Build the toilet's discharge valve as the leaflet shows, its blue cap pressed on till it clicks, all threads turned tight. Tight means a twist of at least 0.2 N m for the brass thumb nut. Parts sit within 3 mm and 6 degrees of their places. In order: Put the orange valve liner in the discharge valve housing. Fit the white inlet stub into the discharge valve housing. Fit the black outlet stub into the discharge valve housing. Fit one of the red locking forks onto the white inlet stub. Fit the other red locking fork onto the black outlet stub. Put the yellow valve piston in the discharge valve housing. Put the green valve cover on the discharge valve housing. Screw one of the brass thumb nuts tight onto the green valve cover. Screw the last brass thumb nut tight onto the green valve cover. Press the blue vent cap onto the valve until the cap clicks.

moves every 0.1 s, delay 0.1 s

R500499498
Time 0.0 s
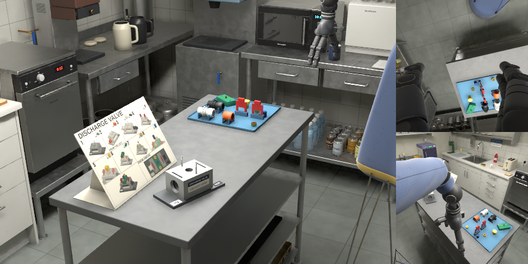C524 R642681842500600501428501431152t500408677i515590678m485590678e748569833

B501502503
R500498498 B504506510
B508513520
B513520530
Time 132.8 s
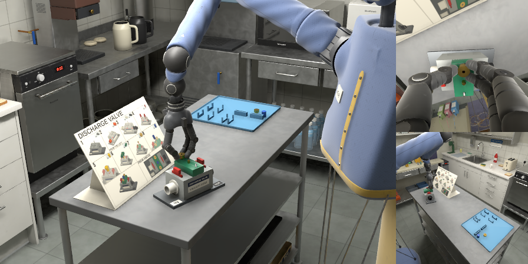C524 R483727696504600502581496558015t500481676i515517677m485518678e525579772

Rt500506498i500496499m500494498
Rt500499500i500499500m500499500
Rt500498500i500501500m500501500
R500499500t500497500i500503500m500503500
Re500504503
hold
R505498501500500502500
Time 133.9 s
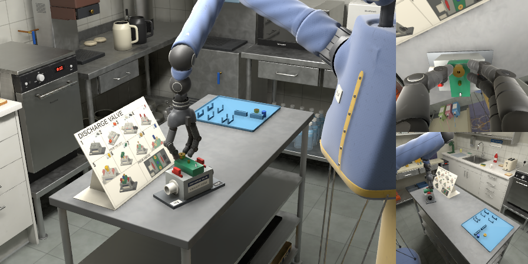C524 R485726699499600500581501559029t500469678i515520677m485522678e530580778

R505500517t500512497
R509499513t500514496
R512498508t500513496
R513498502t500509497
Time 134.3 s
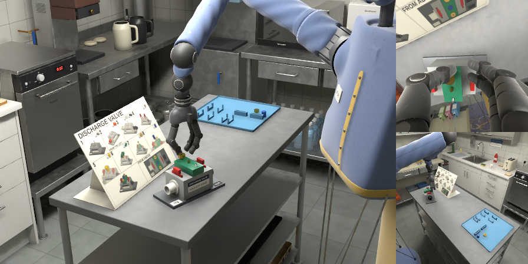C524 R488727706499600500581500558017t500481675i515520677m485522678e535581784

R513499496t500501500
R511499491t500495502i500501500
R509499486t500493502i500502500m500501500
R506499483t500492502
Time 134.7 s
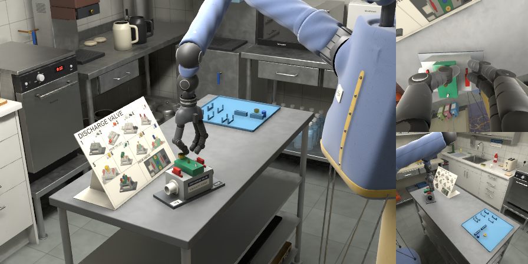C524 R492726703499600501581500558015t500484674i515521677m485522678e534581783

R502499480t500490503
R498499479t500488504e487502487
R493500481t500485505
R489500487t500484505
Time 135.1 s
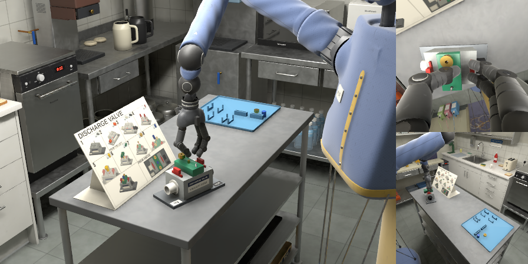C524 R492726695500600501581500559017t500482674i515522677m485522678e529580777

R488500494t500485504
R491499501t500492502
R493498507t500502499
R494497512t500507498
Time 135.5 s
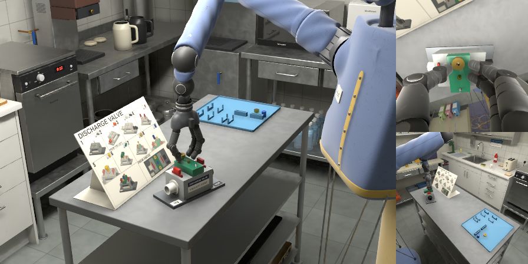C524 R487727695500600500581500559031t500468678i515522677m485522678e528580776

R496498514
R499499516t500509498
R502499518t500511498i500500501
R506499517t500513497
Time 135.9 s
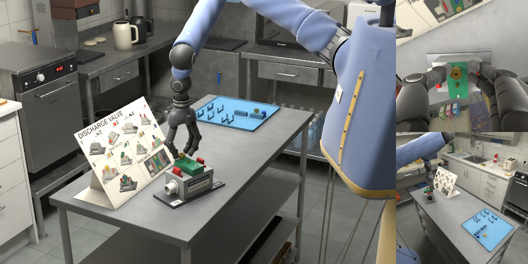C524 R485727701499600500581500559032t500467678i515522677m485522678e531580779

R510499513t500514497e510508514
R512499506t500512497
R513499499t500507498
R512499494t500498500
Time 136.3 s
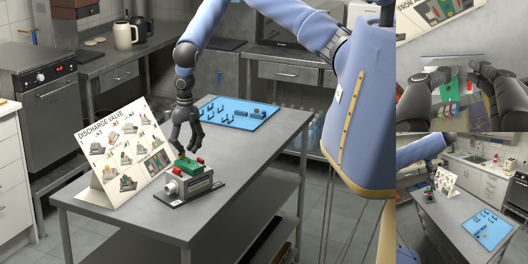C524 R490727706499600500581500558017t500482675i515522678m485522678e536582785

R510499489t500495501
R508499485t500494502
R505499481t500491503
R501499479t500489504
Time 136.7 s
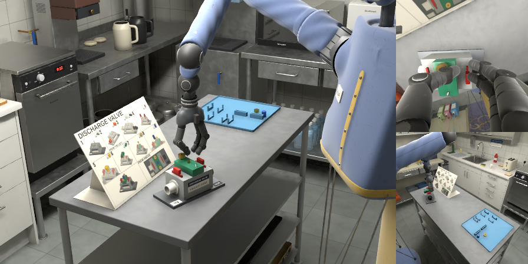C524 R493726701499600500581500558014t500486673i515522678m485522678e533580781

R496499479t500486504
R492500482t500483505
R489500488t500482505
R489500497t500486503e497505500
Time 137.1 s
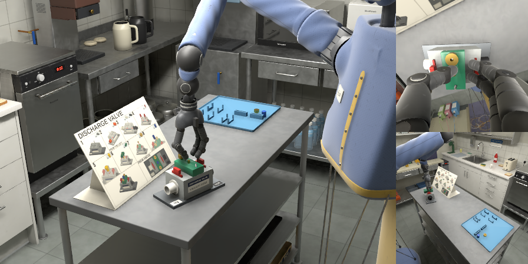C524 R490727694500600501581500559028t500472678i515522678m485522678e528579775

R492499504t500498500e502506506
R494498509t500506499e504505507
R495497513t500508498e507504510
R496498515t500508498e509505513
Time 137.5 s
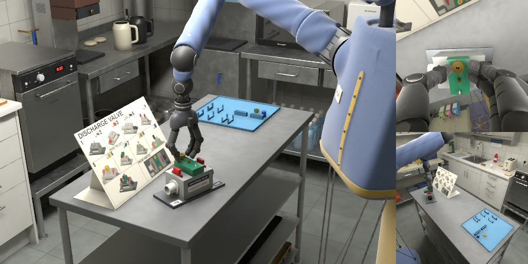C524 R486727697500600500581500559032t500468678i515522678m485522678e529580777

R499499517t500510498
R503499517t500512497
R507499515t500513497
R511499510t500513497
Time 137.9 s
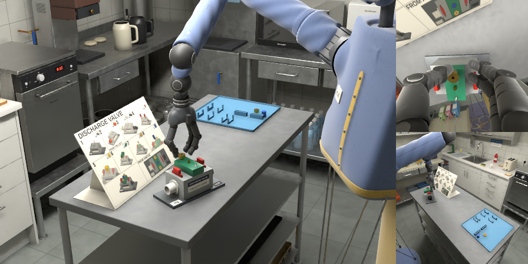C524 R486727704500600500581500558026t500473677i515522678m485522678e534581783

R513499504t500510497
R513499498
R512499492t500497501
R510499487t500494502
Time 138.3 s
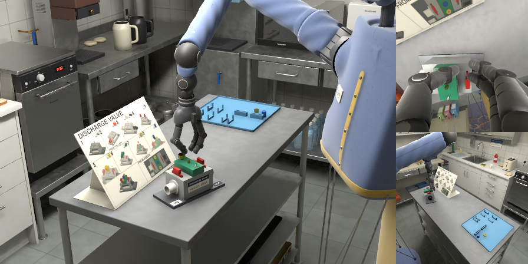C524 R491727704499600500581500558017t500483674i515522678m485522678e535581784

R507499484t500493502
R504499481t500491503e489502490
R500499478t500488504e487502487
R495500480t500486504
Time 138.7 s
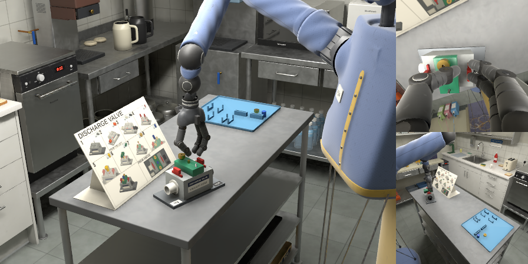C524 R493727698500600501581500558015t500485673i515522678m485522678e531580779

R490500484t500484505
R488500492t500484504
R490500500t500490502
R493498506t500502500
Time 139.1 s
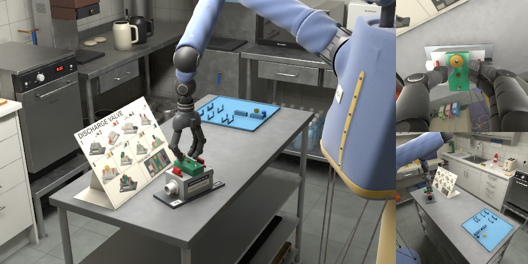C524 R488727694500600501581500559031t500469678i515522678m485522678e528580775

R494497510500500501500t500507499
R496498509
Rt500509498
Rt500510497
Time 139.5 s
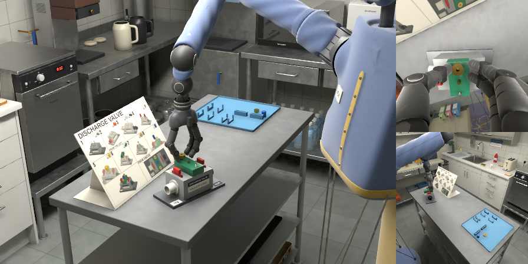C524 R486727697499600500581501559031t500469678i515522678m485522678e529580777

Rt500511497
Rt500512497
R502499505t500512496
R501499512t500513496
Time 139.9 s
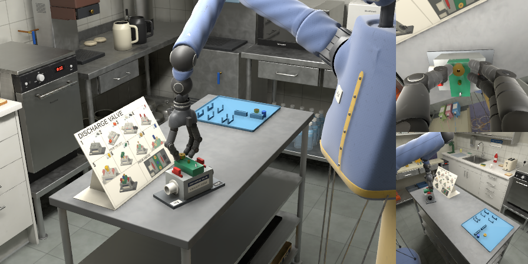C524 R485727698499600500581501559029t500471678i515522678m485522678e530580777

R503499517t500514496
R506499518t500515495
R510499514t500516495e509507513
R512499507t500513496e507507511
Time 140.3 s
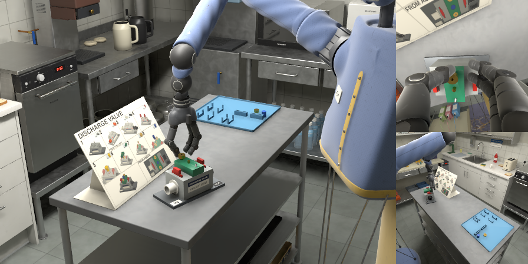C524 R486727705499600500581501558018t500482674i515522678m485522678e534581783

R511498501t500504499e504505506
R511499497t500494502
R510499493t500490503
R510499489t500491503
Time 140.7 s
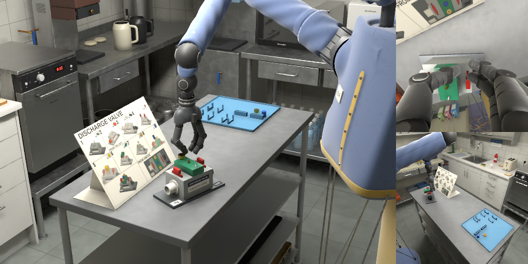C524 R491727705499600501581500558016t500483674i515522678m485522678e535582784

R508499484t500492503
R504499480t500490503
R500499478t500488504
R495499479t500485505
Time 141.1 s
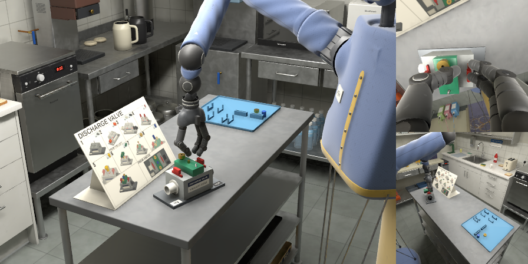C524 R493727698499600501581500558014t500485673i515522678m485522678e531580779

R491500484t500483505
R489500491t500482505
R491500498e497505500
R493498504t500501499e501505505
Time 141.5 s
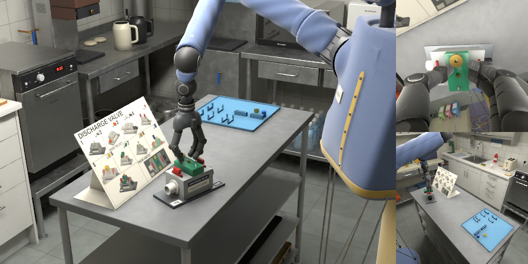C524 R489727694499600501581500559032t500468679i515522678m485522678e527579775

R494498509t500505499e504505507
R494498512t500508498e506505509
R496498514t500508498e508505512
R499499517t500510498e510505514
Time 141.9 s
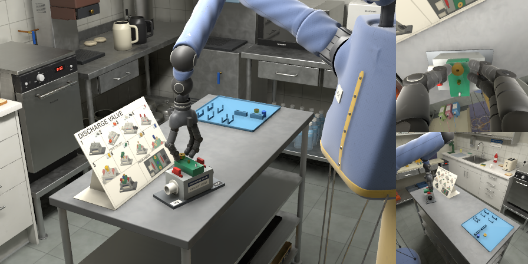C524 R485727699499600500581501559032t500468678i515522678m485522678e530580778

R503499517t500511497e510507513
R507499515t500513497
R511499510t500513496
R513498505t500510497
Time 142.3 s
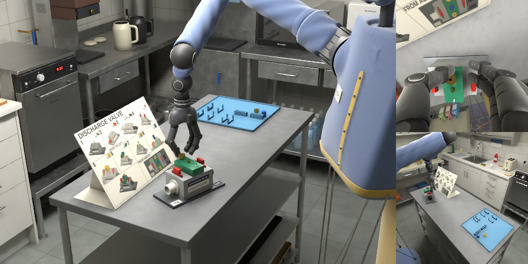C524 R487727705499600500581501558021t500478676i515522678m485522678e535582784

R512498499
R511499494t500497501
R510499489t500494502
R509499485t500493502
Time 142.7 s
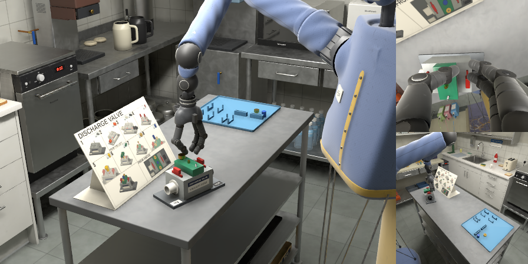C524 R492727704499600501581500558017t500483674i515522678m485522678e535581783

R505499481t500491503
R501499479t500489504
R497499479t500486505
R493500482500499500500t500483505
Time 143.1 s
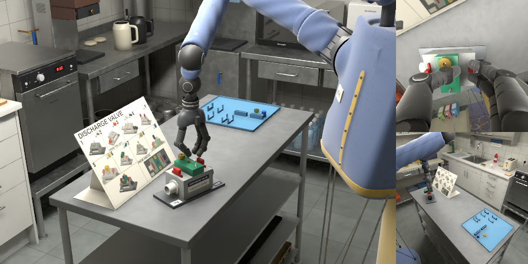C524 R493727697499600501581500558015t500485674i515522678m485522678e530579778

R489500488t500482505
R489500496t500487503e496505498
R492498503t500499500e501506504
R495498508t500505499
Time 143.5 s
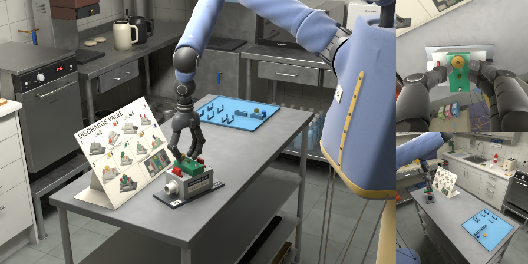C524 R488727694499600501581500559032t500468679i515522678m485522678e527580775

R495498511t500508498
R495498513t500507498
R498499516t500509498
R502499518t500511497
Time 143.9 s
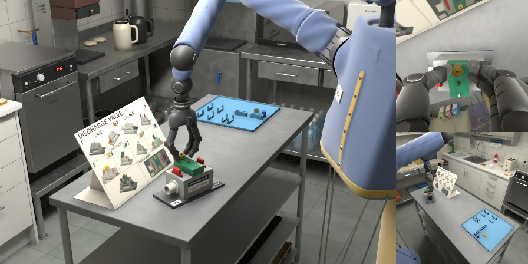C524 R485727699499600500581501559031t500468678i515522678m485522678e529580777

R506499516t500512497
R510499512t500513496
R512499506t500511497
R512498500t500507498
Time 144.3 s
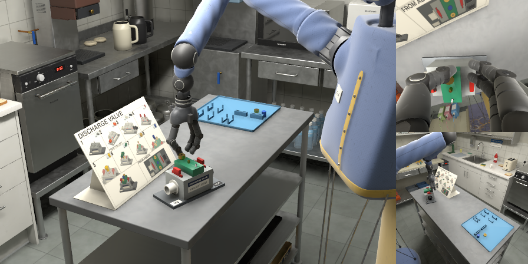C524 R488727706499600500581501559019t500480675i515522678m485522678e535581784

R511499495t500499501
R511499491t500495502e498504500
R509499487t500494502e495503497
R507499483t500492502e491501491
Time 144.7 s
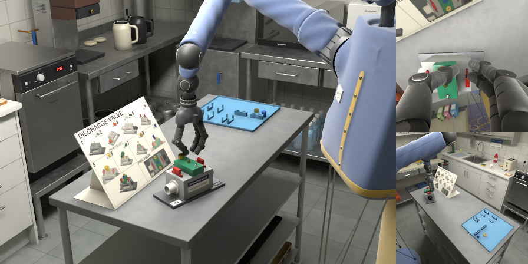C524 R492727703499600501581500559016t500484674i515522678m485522678e534581783

R503499480t500490503e488500487
R498499478t500487504
R494499481t500484505
R490500486t500483505
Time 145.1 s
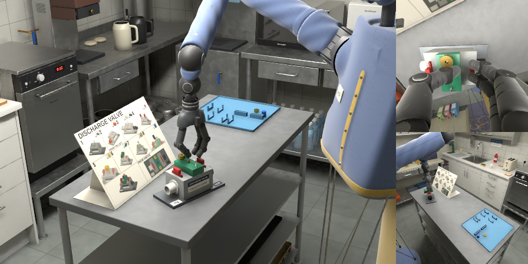C524 R492727695499600501581500559018t500482675i515522678m485522678e529579777

R489500493t500484504
R491499500
R493498506t500502500
R494498510t500506499
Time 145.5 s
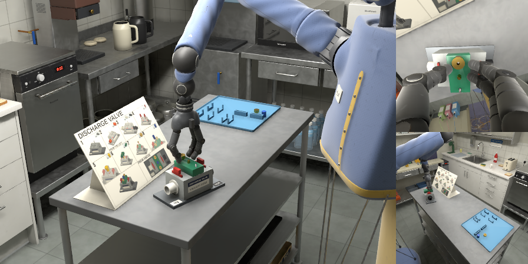C524 R487727695499600501581500559032t500467679i515522678m485522678e528579775

R493498506t500508498
R491498498t500508498
R492499494t500508498
hold
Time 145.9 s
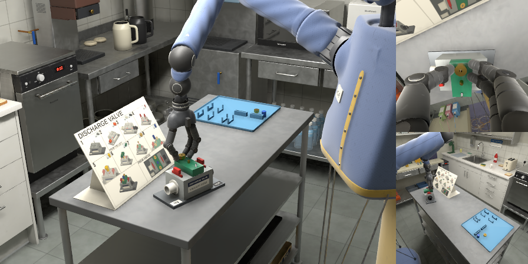C524 R484727696499600501581500559024t500475677i515522678m485522678e527579774

R500498498t500501500
hold
Rt500499500
hold
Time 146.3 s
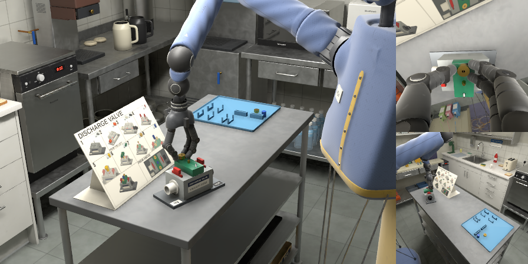C524 R483727696499600501581500559023t500477677i515522678m485522678e527579774

Rt500504500i500495500m500496500
Rt500505500i500494500m500495500
hold
Rt500505500i500499499m500501500
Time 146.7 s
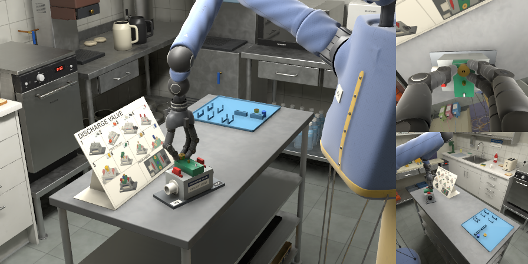C524 R483727696499600501581500559016t500480677i515518679m485520678e527579774

Rt500511496i500490496m500492497
Rt500522489i500481492m500482493
R502499499500502500500t500530483i500474488m500475489
R502498499500511500500e500507504
R502497499500521500500t500529484i500475489m500476490
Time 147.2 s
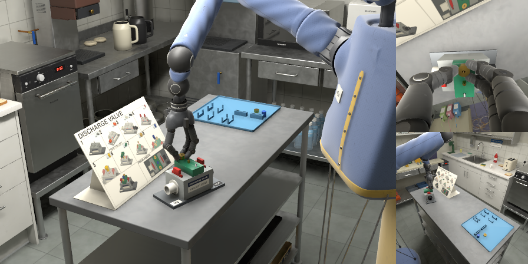C524 R483727696499600501585500553011t500483676i515516677m485517677e527580774

R502497500500526500500
R502497500500527500500
R502497499500527500500e501508505
R502497499500527500500
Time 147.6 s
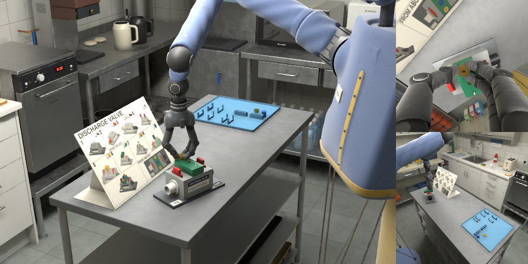C524 R483727696499600501599500517011t500483676i515516678m485517677e527582776

R502497500500527501500
R502497500500527501500
R502497499500526500500e500495497
R502497499500526500500
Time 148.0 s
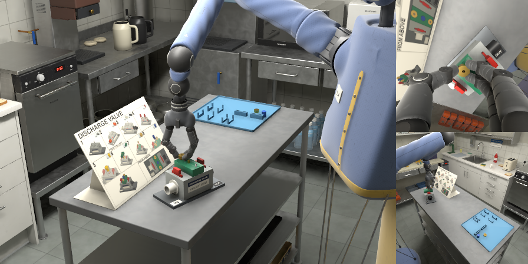C524 R483727696499600501597501477011t500483676i515516677m485517677e527581776

R502497499500527500500
R502497499500527500500
R502497499500527500500
R502497499500526501500
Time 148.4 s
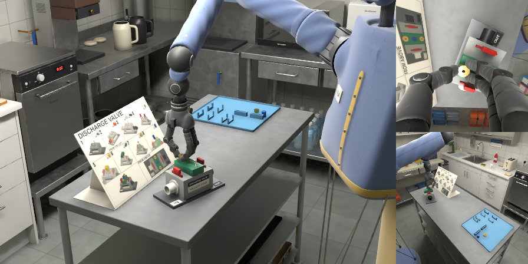C524 R483727697499600501581501441011t500483676i515516678m485517677e527582776

R502497499500526501500
R502497499500527500500
R502497499500527500500
R502497499500527500500e501498500
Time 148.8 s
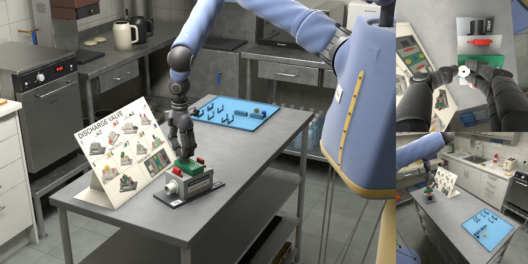C524 R484727697499600501551501414011t500483676i515516678m485517677e528583777

R502497499500527500500e500492495
R502497499500527500500
R501497499500526500500
R501497499500526500500
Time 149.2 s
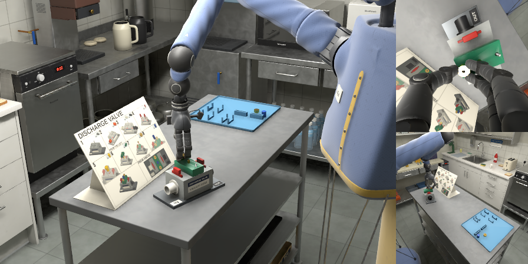C524 R484727697499600501514501401011t500483676i515516678m485517677e528581776

R501497499500526501500
R501497498500527501500
R501497498500527500500
R501497498500526500500
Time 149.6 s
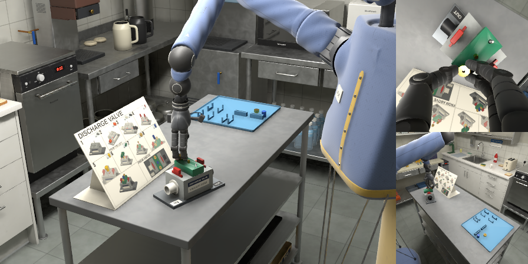C524 R484727697499600501474500403011t500483676i515516678m485517677e528582777

R501497498500527500500e501508505
R501497498500527500500e500500500
R501497498500526500500e499491494
R501497498500526500500
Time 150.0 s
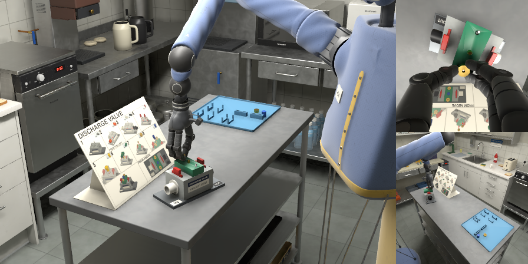C524 R485727697499600501439500421011t500483676i515516678m485517677e528581776

R500497498500527500500
R500497498500527500500
R500497498500527500500
R500497498500527500500t500530484i500477490
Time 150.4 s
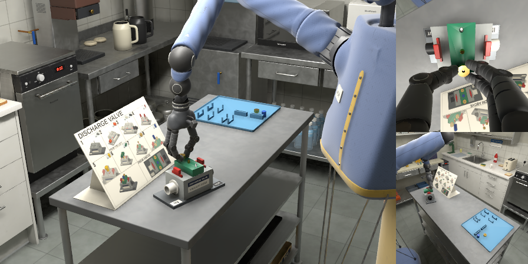C524 R485727696499600501413500451011t500482676i515516678m485517677e528581776

R500497498500526500500
R500497498500526500500
R500497498500524500500e501508505
R500497499500521500500
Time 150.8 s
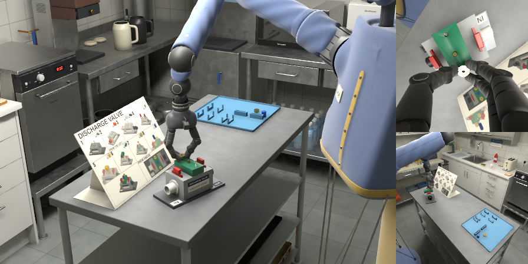C524 R485727696500600500401500487011t500482676i515516678m485517677e528583777

R500497499500513500500
hold
hold
Rt500523489i500482493m500483493
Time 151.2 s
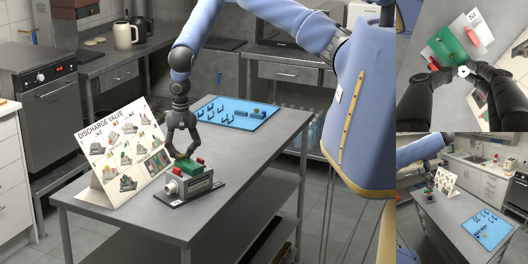C524 R485727696500600500400500499013t500481676i515516678m485517678e528584777

Rt500508497i500494498m500494498
Rt500499500i500501500m500501500
Rt500498500i500502500m500502500
Rt500498500i500503500m500503500
Rt500497500i500504500m500504500
Rt500494500i500508500m500507500
Rt500494500m500505500
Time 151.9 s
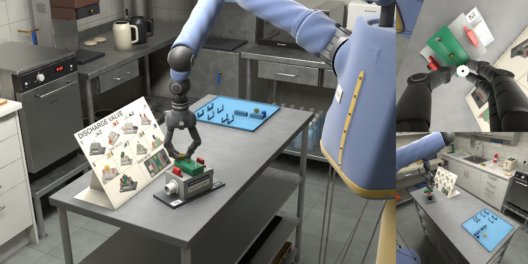C524 R484727696500600500400500499020t500477677i515520678m485521678e528583778

Rt500496500
Rt500499500i500502500
R501498499500497500500m500501500
R501498499500484500500
